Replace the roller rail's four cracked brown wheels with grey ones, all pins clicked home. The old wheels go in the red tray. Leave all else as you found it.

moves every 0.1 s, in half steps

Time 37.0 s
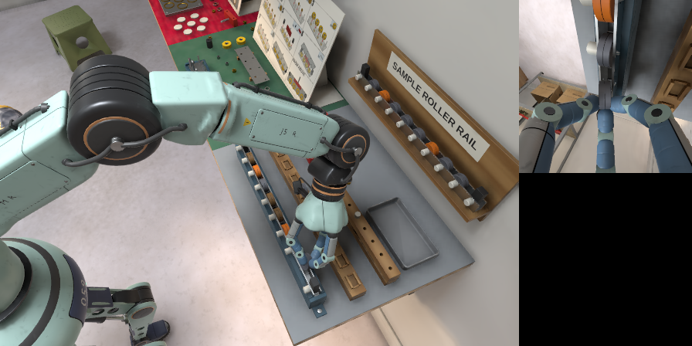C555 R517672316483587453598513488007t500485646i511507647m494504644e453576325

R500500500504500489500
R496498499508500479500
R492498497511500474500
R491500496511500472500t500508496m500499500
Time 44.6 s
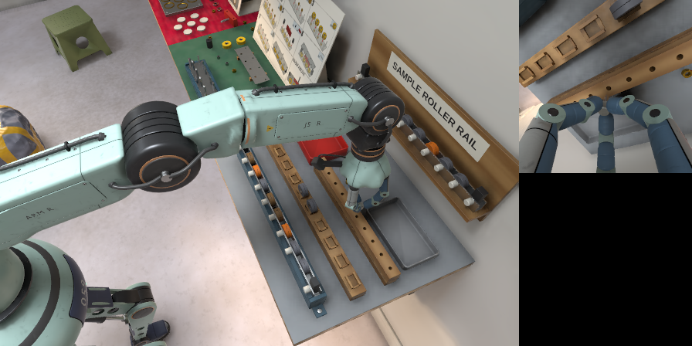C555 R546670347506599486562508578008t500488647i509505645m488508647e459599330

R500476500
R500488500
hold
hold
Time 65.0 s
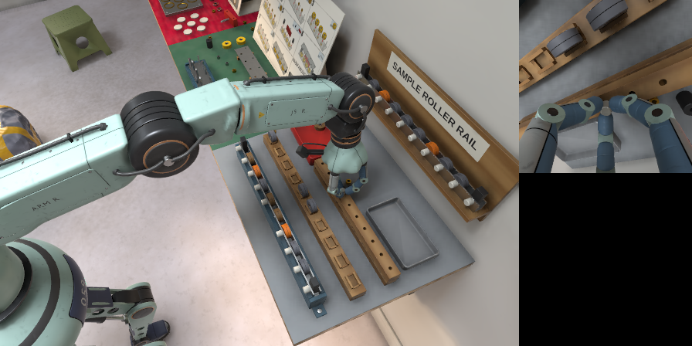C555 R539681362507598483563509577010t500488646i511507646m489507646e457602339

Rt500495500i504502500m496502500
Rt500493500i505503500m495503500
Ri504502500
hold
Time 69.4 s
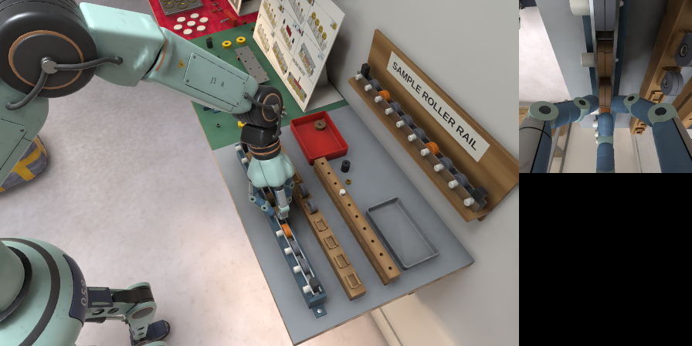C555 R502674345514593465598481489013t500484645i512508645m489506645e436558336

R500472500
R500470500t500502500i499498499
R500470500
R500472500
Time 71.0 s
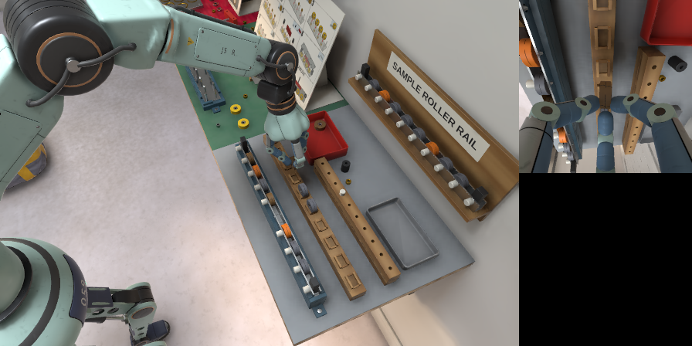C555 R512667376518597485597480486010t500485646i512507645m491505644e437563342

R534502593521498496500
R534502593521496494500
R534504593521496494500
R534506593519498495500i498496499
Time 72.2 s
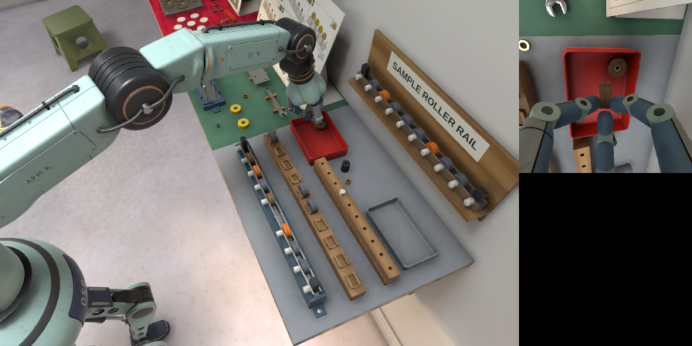C555 R526674415524597509596477484010t500485646i512507646m491505644e444595357

R502518500
R502538500
R500548498
R500546498
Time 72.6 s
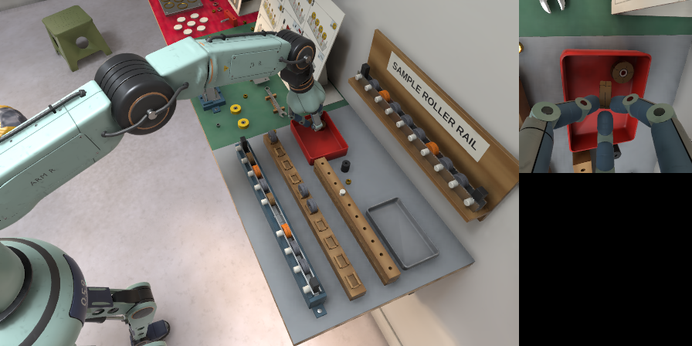C555 R527681415524597509596477484010t500485646i512507646m491505644e445598358

R500540500
R500530502i498497499
R500514502t500501500i499499500
R500504500t500499500i501501500m499501500
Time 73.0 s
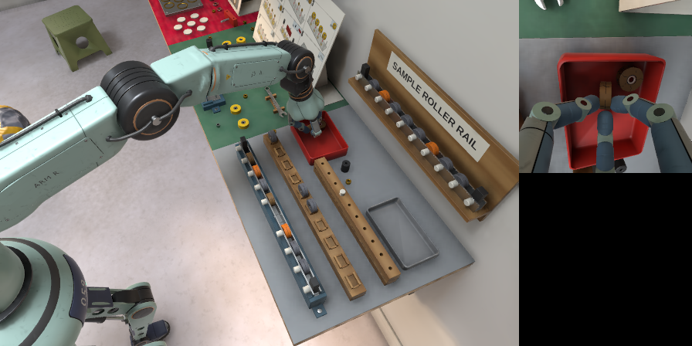C555 R527687416524597509596477484010t500485646i512508646m491505644e445602358

Rt500496500i503501500m497502500
Ri503501500
hold
Ri502501500m496502501
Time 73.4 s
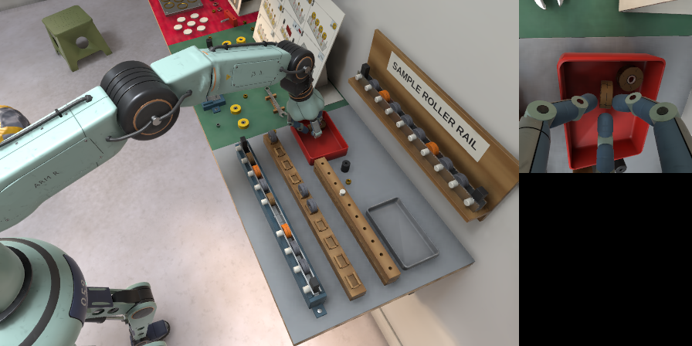C555 R527687416524597509596477484017t500481646i514509646m488506644e446602358

Rt500499501i502501501m495503502
Ri502501501
Rm497502502
Ri502500500m498501501
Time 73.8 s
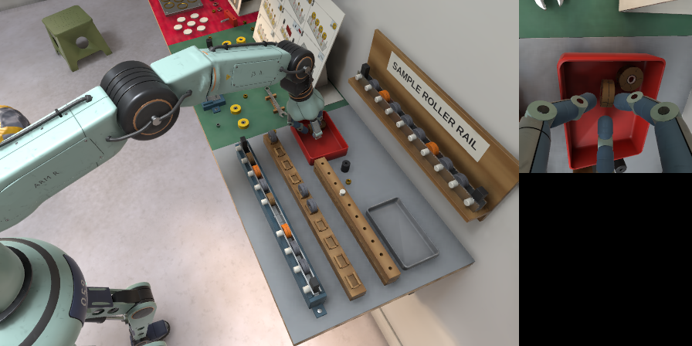C555 R527687415524597509596477484022t500480647i516510647m484509646e446602358

R500496500i501500500
R500478500
R498454498
R499436486500500502500
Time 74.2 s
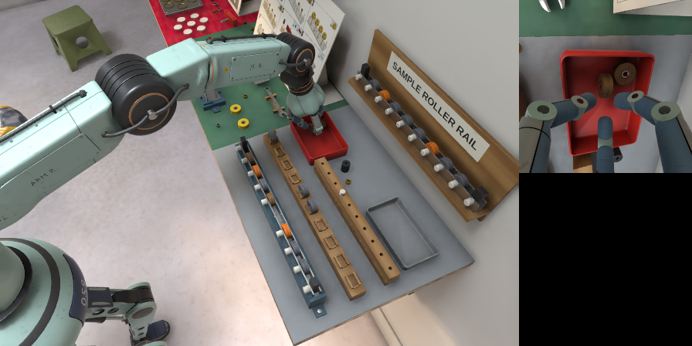C555 R526680415524597509596477484023t500480647i517510647m483509646e445599358

R497430469499500504500
R495454438497500508500
R494480411496500511500
R492496395496500513500
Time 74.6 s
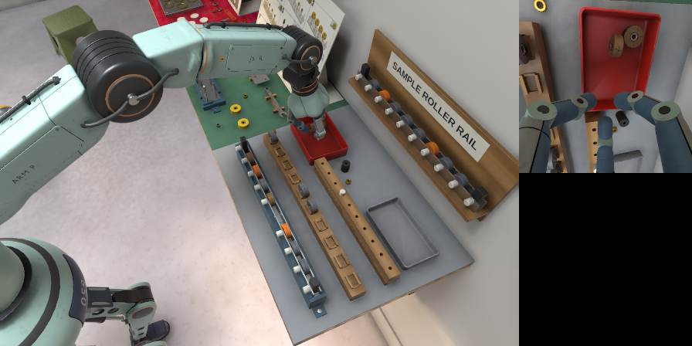C555 R525672400519598508597483485023t500480647i517510647m483509646e445584351

R492500397496500513500
R492502395493500515500
R492502397493500515500
R492502397494500513500
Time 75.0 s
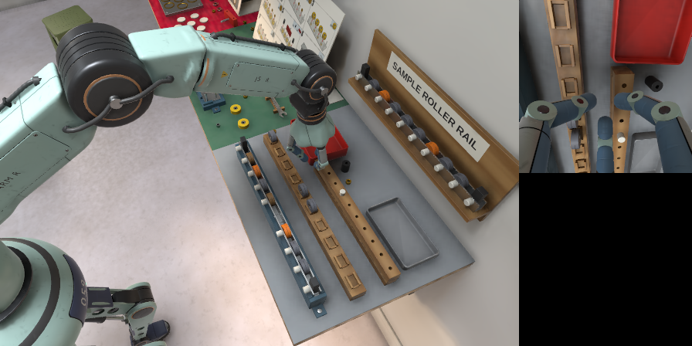C555 R523672377509600504599492486023t500480647i517510647m483509646e447575340

R492502399494502513500
R493504405494500511500
R494506418496500509500
R495510436497500508500
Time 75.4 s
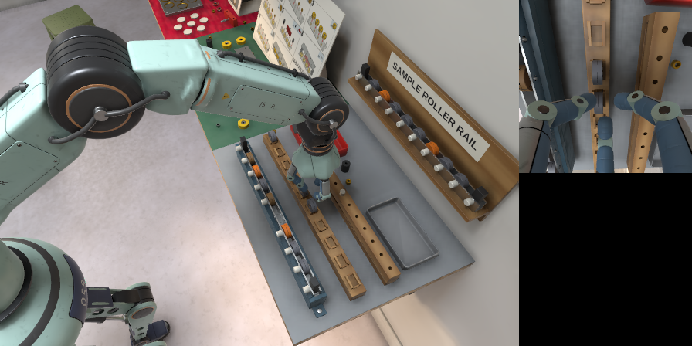C555 R522673357501600501599499485023t500480647i517510647m483509646e448570331

R496512455
R498510477
R499502494
hold
R500500500
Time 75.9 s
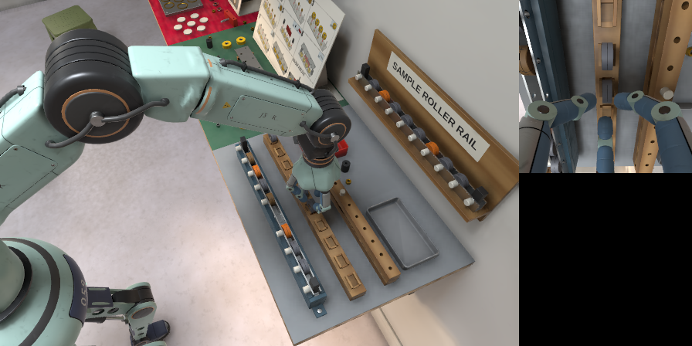C555 R521675353501600500599500485023t500480647i517510647m483509646e448570328

R500502500
R502510500
R504516501
R504520501
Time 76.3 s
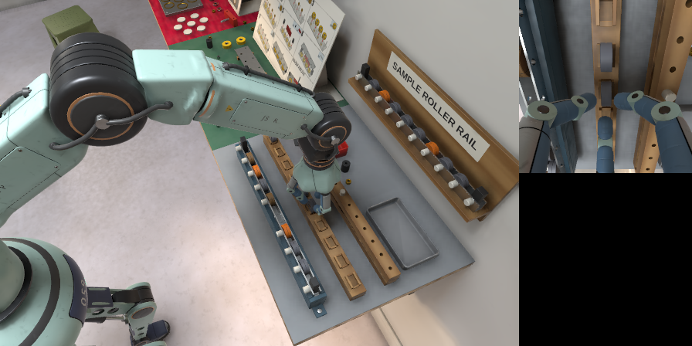C555 R522677353500600500599500485023t500480647i517510647m483509646e449571329

R502520500
R500516500
R500512500
hold
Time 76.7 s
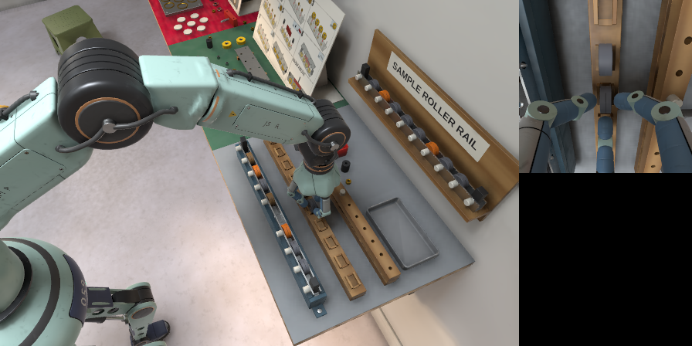C555 R522680353500600500599500485023t500480647i517510647m483509646e450573329

R500502500
Rt500505500i495498500m504498500
hold
Rt500505500i495497500m504498500
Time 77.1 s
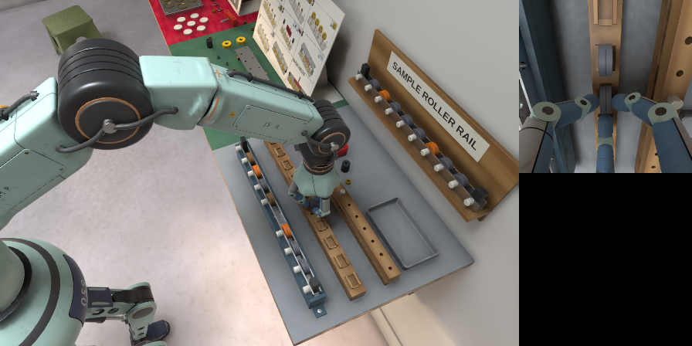C555 R522680353500600500599500485016t500484647i514508647m486508647e450573329

Rt500505500i495497500m504498500
Rt500501500i499499500m504498500
Rt500502499i498498499m501500499
Rt500505497i494496496m505497497
Rt500508496i489493494m508495495
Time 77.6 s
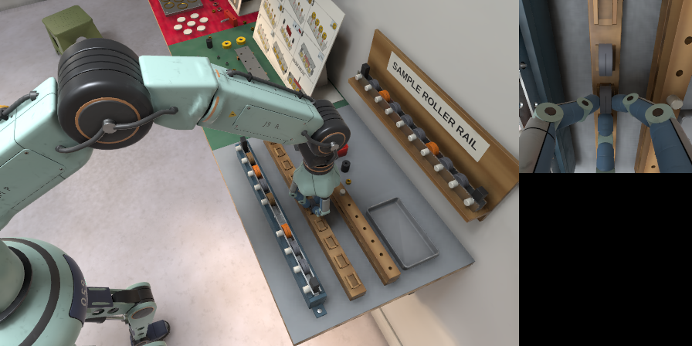C555 R522680353500600500599500485013t500485647i512508647m488507646e450573329

Rt500510495i488492493m511494494
R500496500t500509496m509495496
R500490500m507496496
R500484500m506497497
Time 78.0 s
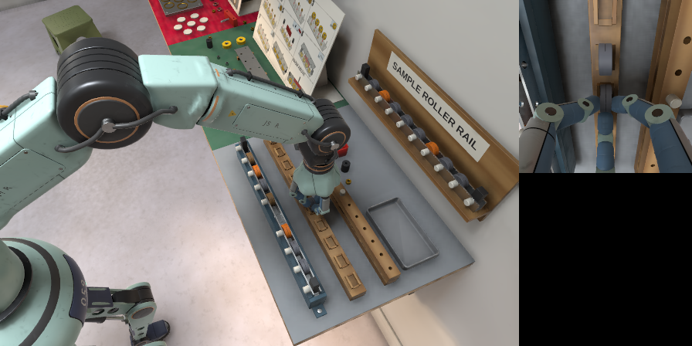C555 R522679353501600500599499485009t500486646i511508647m491505645e450573329

R500480500i489491493m505497497
R500476500
R500474500
R500474500
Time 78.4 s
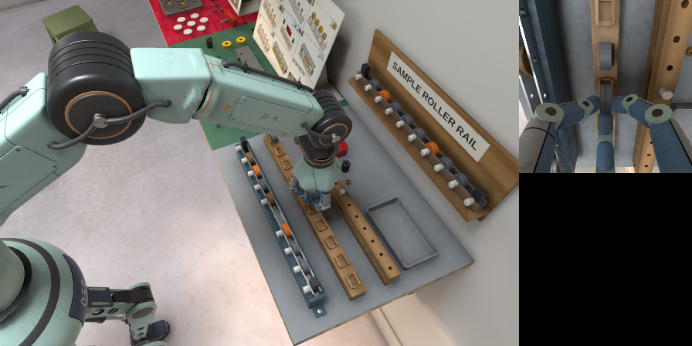C555 R522674353501600500599499485009t500486646i511508647m491505645e449570329

R500478500500500502500
R500488500i490490493
hold
hold
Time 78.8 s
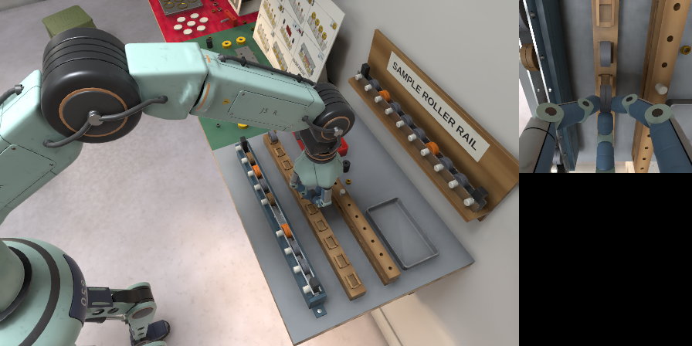C555 R522671353500600500599500485009t500486646i511507647m491505645e448569328

R487494496487498506500
R473486493474496512500
R469484492469494513500
R469484490467494512500t500509495i490489493m504498498
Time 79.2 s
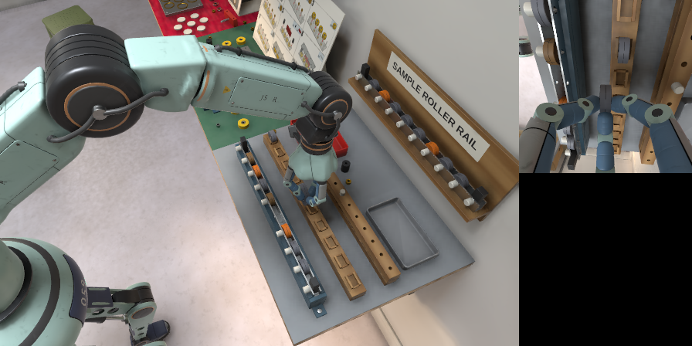C555 R517669351494599485599505488009t500486646i511507646m491505645e448570332

R467486490467494514500
R467488490467494514500
R463494491469494515500
R459500491471494513500
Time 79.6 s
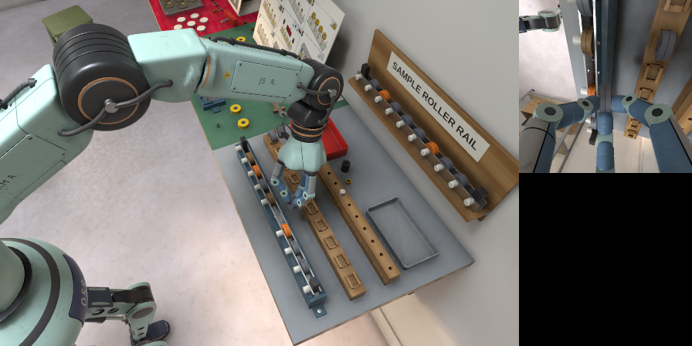C555 R509667348485591462599513491009t500486646i511507647m491505645e447573338

R465512492480496509500
R472520495489498504500
R484516497t501509496i490489493m503498499
hold
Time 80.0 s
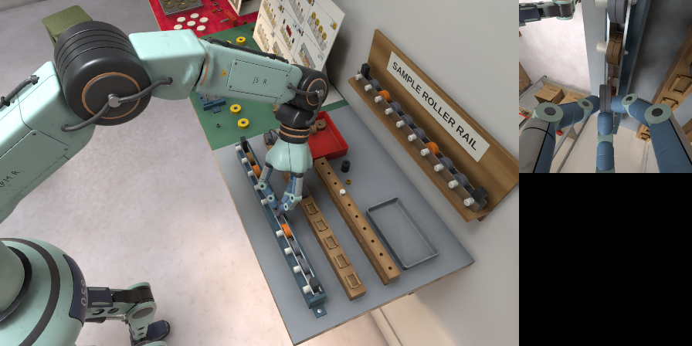C555 R503669347482586453598515491009t500486646i511507647m491505645e446574340

hold
hold
R500506502500502498500
R502510502
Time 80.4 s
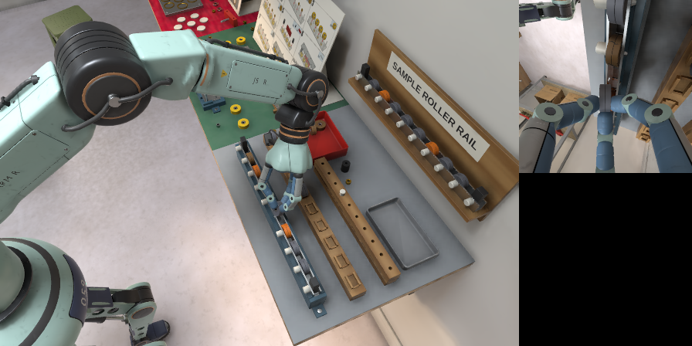C555 R503670347482586453598515491009t500486646i511507646m491505645e446574340

R502512502
R502510502t501510495m502499499
R504504503
R504500501500502498500
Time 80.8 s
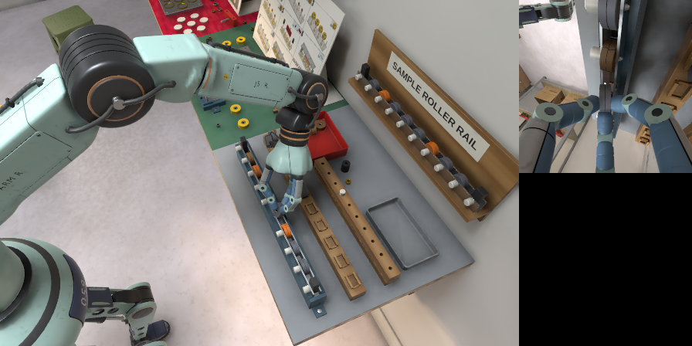C555 R503672347482586453598515490009t500486646i511507646m491505645e447576341

R504500501501502494500
R500500500504500489500
R496498499508498479500
R492498497511500474500
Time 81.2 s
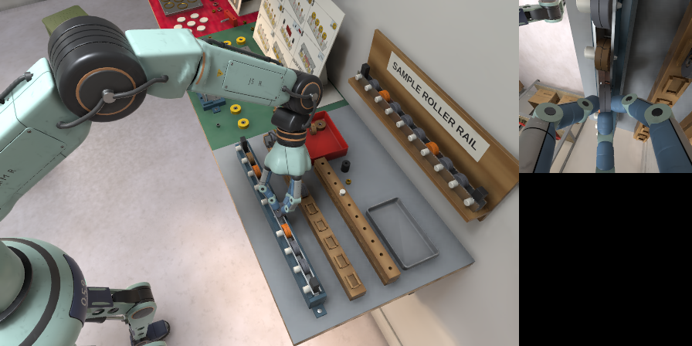C555 R504672347490589456599506490009t500486646i512506647m491505645e444571340

R491500496511500472500
R491502496511500472500
R490506498511500474500
R490510498510498477500
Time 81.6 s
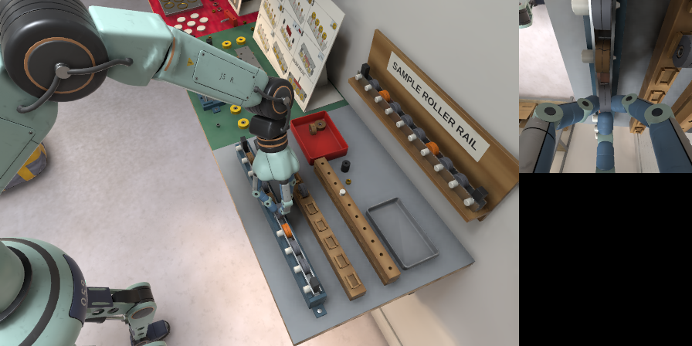C555 R502673347509592463598486490009t500486646i512506647m491505645e437559337

R494510499506498487500
R498510500
R500510498t501510496m501499500
R498510498
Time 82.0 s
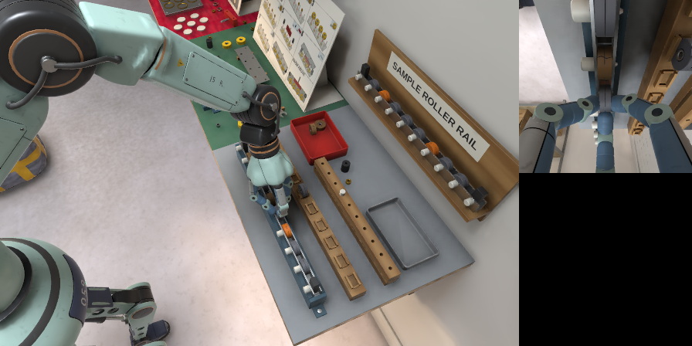C555 R501675346515593466598480490009t500486646i512507647m491505645e436558336

R498506500
hold
hold
Rt501507496i492492495
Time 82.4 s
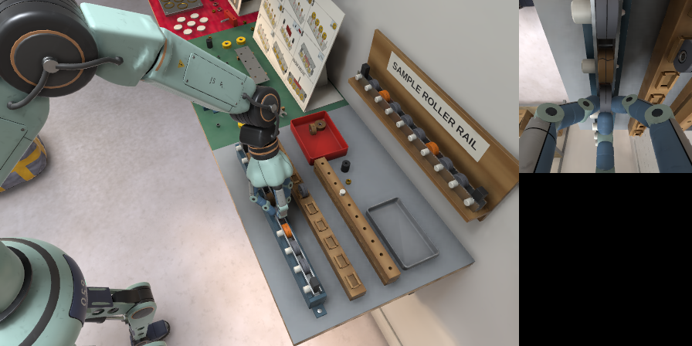C555 R501676346515593466598480490009t500486647i511507646m490505646e436558337

Rt500502499i498497499m500499500
Rt500499500i501501500m499501500
Rt500497500i503502500m497502500
Rt500495500i505503500m495503500
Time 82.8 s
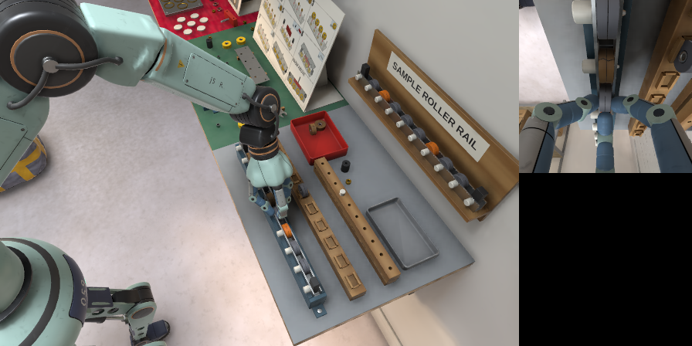C555 R501676346515593466598480490013t500484647i512508646m488506646e436558337

Rt500495499i507502500m494504500
Ri507502501m495503501
Rt500499500i503501501
R500498500i501500500
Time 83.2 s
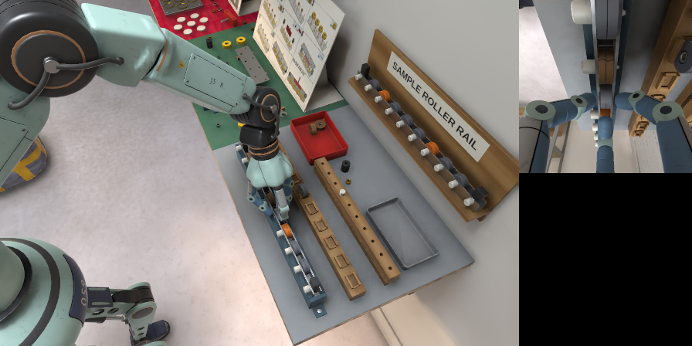C555 R501676346515593466598480490024t500480646i518511647m483509646e436558337

R502484500
R506468501500496502500
R517466505501486504500
R528476511503476509500
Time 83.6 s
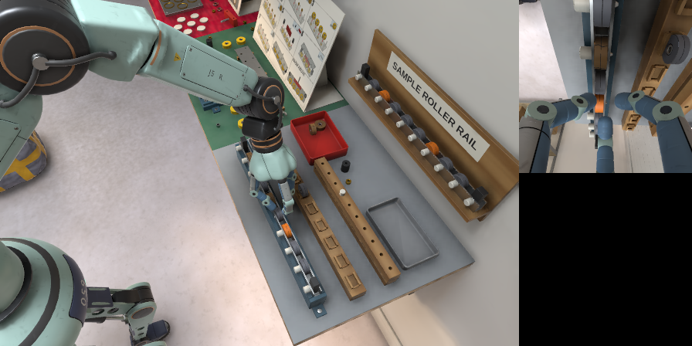C555 R504670347515593467598483497024t500480647i518510646m483509647e435556335

R536490515502470511500
R538500515502468511500
R538506515502468511500
R538506515502470511500
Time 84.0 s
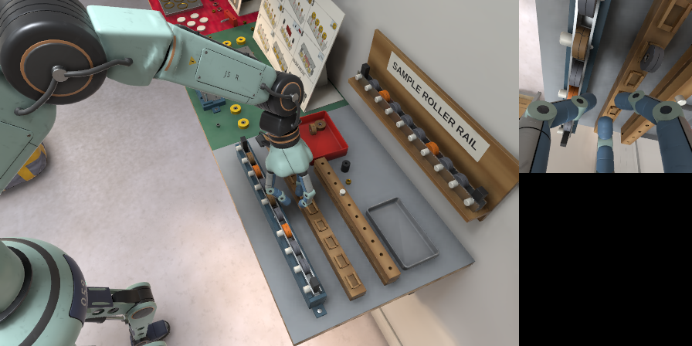C555 R512670351515595472598491520024t500480647i518510646m483509647e439560335

R538506515502470511500
R538506515502468511500
R538506515504468511500
R538506515504468511500
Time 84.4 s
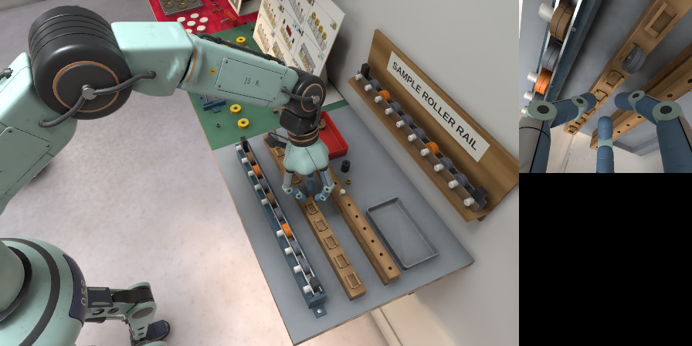C555 R521671354512597478590498543024t500480647i518510646m483509647e444567336

R538506513502468511500
R538508515502468511500
R538508515502470511500
R540506515502470511500
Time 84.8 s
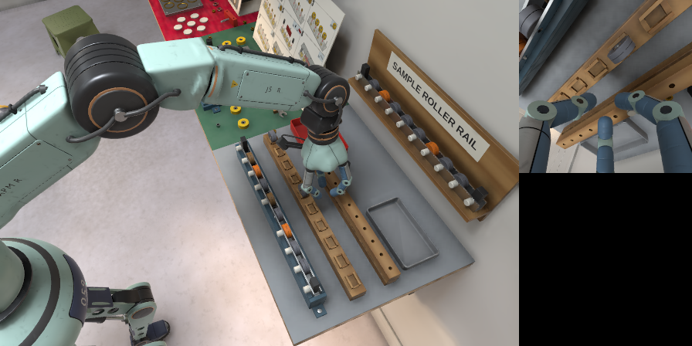C555 R529673358509598482578505563024t500480647i518510646m483509647e449576336

R544508516503468509500
R546512516503470509500
R540514515503480507500
R532516514501488504500
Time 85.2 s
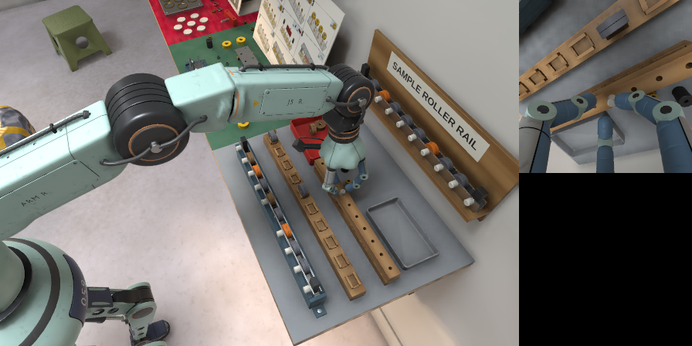C555 R538675361506599485564508576024t500480647i518510646m483509647e455593337

R519510509
R506504503500498500500
R500500500
hold
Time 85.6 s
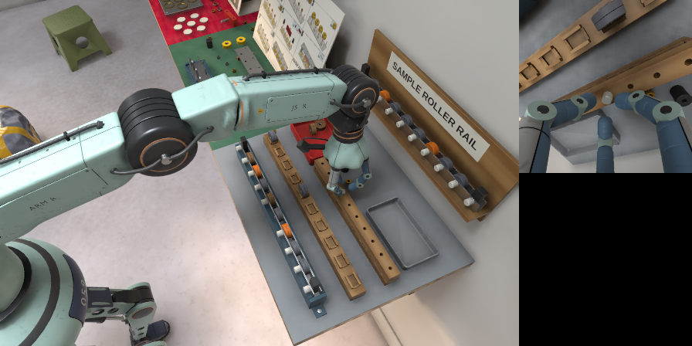C555 R539676362505599485563508578024t500480647i518510646m483509647e457600338

R500502500t500501500m501500500
R500510500t500504498i495498498m505497498
R500518500t500501500i500501500m501500500
R500520500t500503499i496498499m505498498
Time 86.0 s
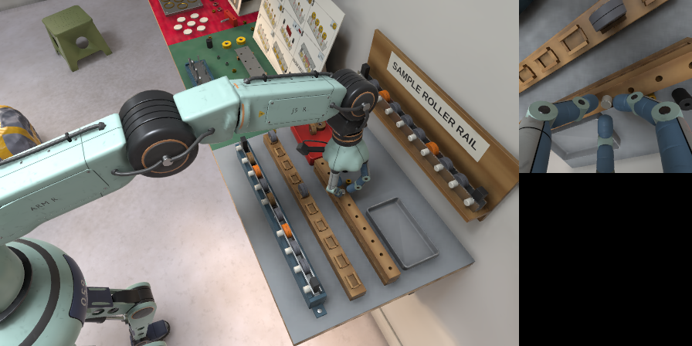C555 R539679362505599485563508578019t500482646i516510646m485508646e457601338

R500518500t500506498i493495497m507496496
R500518500t500499501i500500501m498501501
R500514500m496502502
R500510500m494503503
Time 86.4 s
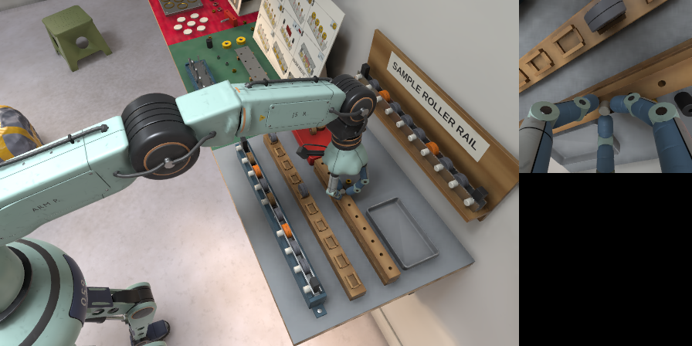C555 R539681362506599485563508578017t500482647i512507645m485508646e457603338

Ri504502502
Rm499501501
Rt500506500i500500503m504498500
Ri500500502
Rt500506500i499500502m505497500
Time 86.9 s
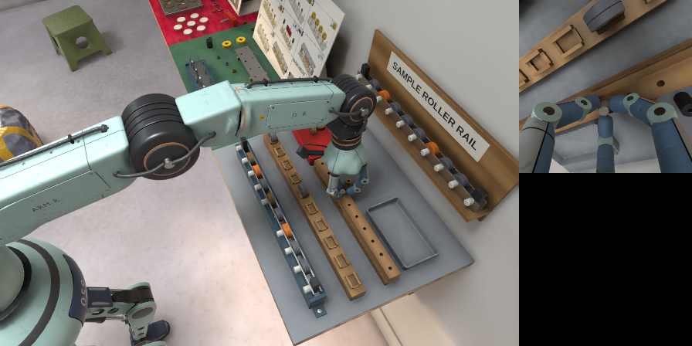C555 R539681362506599486563508578013t500485647i512506645m486508647e457603338

Rt500506500i498499502m505497500
Rt500501499i498499501m500500499
Ri500500501m500500499
Rt500506497i498499498m507496496
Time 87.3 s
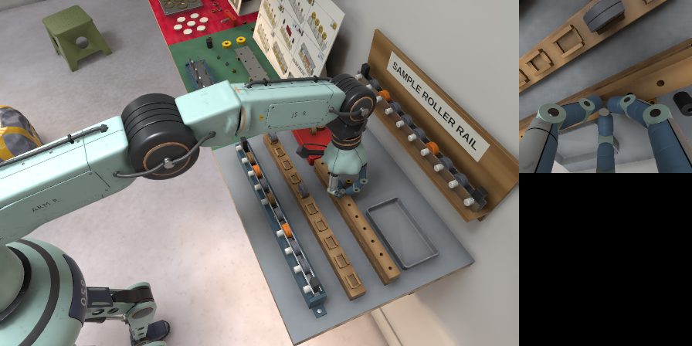C555 R539681362506599486563508578011t500487647i509505646m487508647e457603338

Rt500510496i494496496m512493494
R501504496t500512494i491495494m515491492
R500498498t500511495i490495495
R500490498m513490493
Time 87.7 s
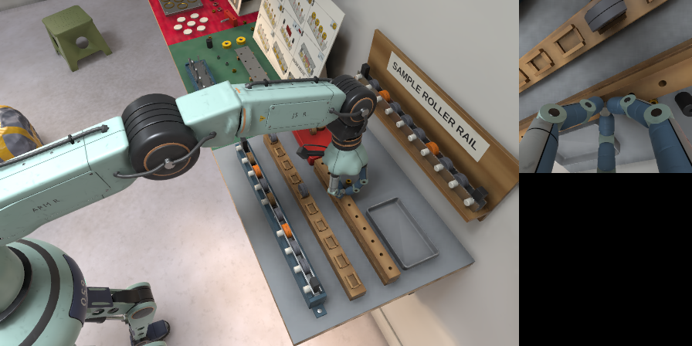C555 R539681362506599485563508577008t500489646i509505645m489508646e457603338

R500480500t500507497i494497497m508492496
R500474500
R500470500m509492495
R500466500
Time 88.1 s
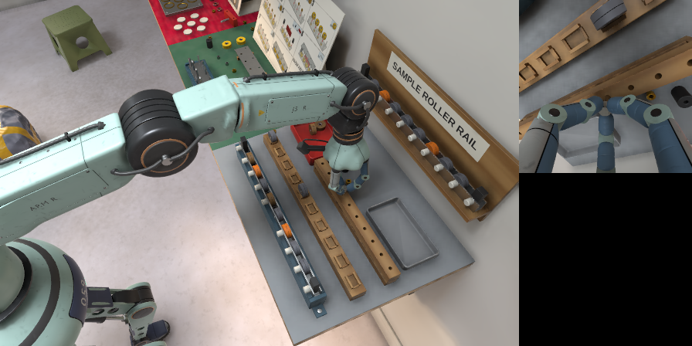C555 R539676362506599485563508578008t500488647i509505645m488508647e457600338

R498466500
R500466500
R500470500
R500478500
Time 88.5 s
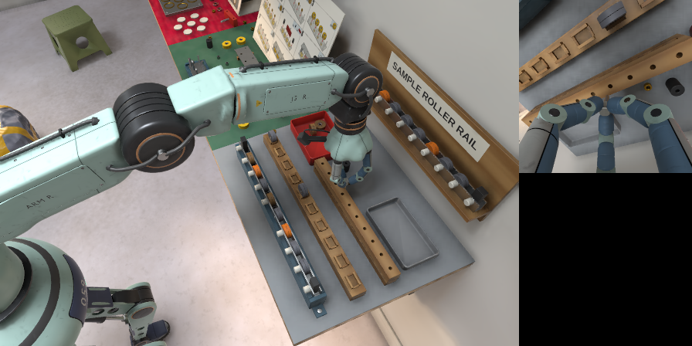C555 R539669362506599485563508578008t500488647i509505645m488508647e456597338

R500488500
R500496500
hold
hold
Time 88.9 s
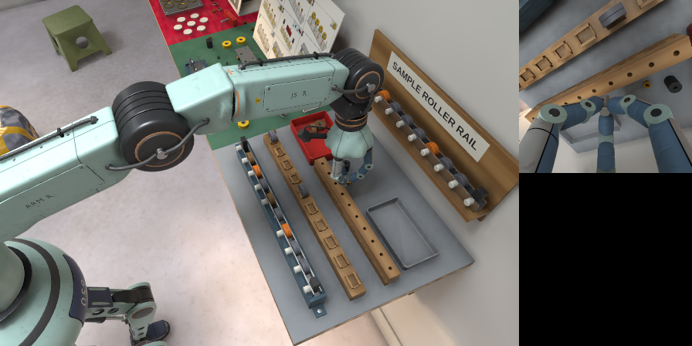C555 R539667362506599485563508578008t500488647i509505645m488508647e456597337

R497496504509512496500
R497490506518524489500
R495484505521528485500t500508496i492497496m510491494
R491484506521528483500t500509496i491496496m511491493
